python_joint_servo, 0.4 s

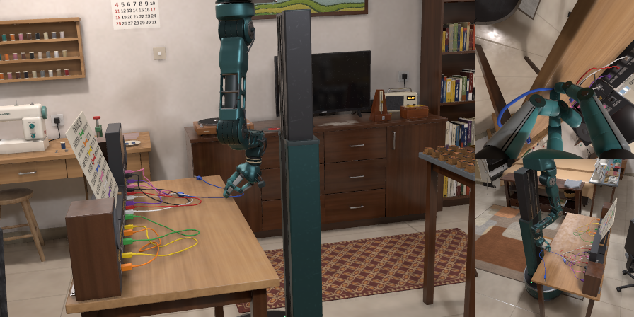R joints 112 -22 104 5 -83 -120, 136 -156 12, 71 9 -70, 70 9 71, 15, tips 0 29 106, 7 4 153, -9 5 155. Torso joints 792. Base. Camera 183 1848 628, -4 -97 -23, -100 6 -5
arm.servo_j([1.958, -0.390, 1.816, 0.096, -1.448, -2.098])
arm.gripper.move(0.015)
arm.move_thumb(0.000, 0.029, 0.106)
arm.move_index(0.007, 0.004, 0.153)
arm.move_middle(-0.009, 0.005, 0.155)
torso.move(0.792)
base.move(0.000, 0.000, 0.000)

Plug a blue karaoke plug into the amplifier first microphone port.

arm.servo_j([2.035, -0.380, 1.806, 0.082, -1.453, -2.174])
arm.gripper.move(0.000)
arm.move_thumb(0.000, 0.029, 0.105)
arm.move_index(0.006, 0.004, 0.152)
arm.move_middle(-0.002, 0.001, 0.149)
